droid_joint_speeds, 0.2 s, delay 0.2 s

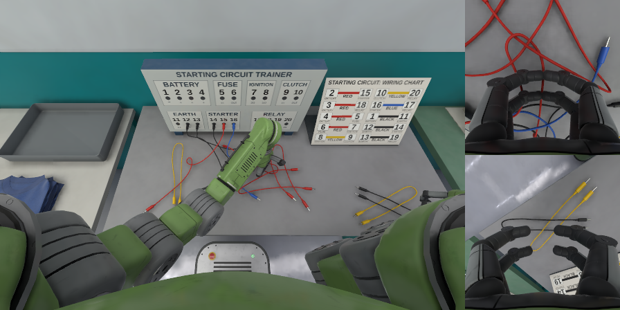R joints 71 2 59 56 64 -148 -71, 245 -642 976, 6 -3 -100, 48 88 0, 33, tips 19 -24 131, 18 24 131, -18 24 131, -18 -24 131. L joints -39 19 16 69 135 130 138, 457 -117 859, -2 -3 -100, -83 56 -1, 0, tips 19 7 132, 18 -6 132, -18 -7 130, -18 6 130. Torso joints 762. Base. Head 0 60. Camera 100 -3 1592, 50 0 -87, 0 -100 0

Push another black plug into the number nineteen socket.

[0.00, 0.00, 0.00, 0.00, 0.00, 0.00, 0.00, 0.74, 0.000, 0.000, 0.000, 0.000, 0.000, 0.000, 0.000, 0.000, 0.000, 0.000, 0.000, 0.000, -0.37, -0.03, -0.03, 0.03, 0.03, -0.05, 0.13, 1.00, 0.000, 0.000, 0.000, 0.000, 0.000, 0.000, 0.000, 0.000, 0.000, 0.000, 0.000, 0.000, 0.000, 0.000, 0.000, 0.00, 0.00, 0.00]
